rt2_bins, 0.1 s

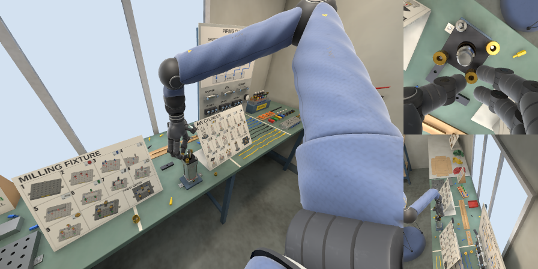R 608 -188 198, 0 0 -100, -60 80 0, 10, tips 0 -17 176, 15 16 178, -15 15 178. Base. Camera 134 -47 634, 73 -39 -57, -47 -88 0

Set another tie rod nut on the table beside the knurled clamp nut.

0 128 128 129 128 128 128 247 128 130 128 128 127 128 128 125 127 128 128 128
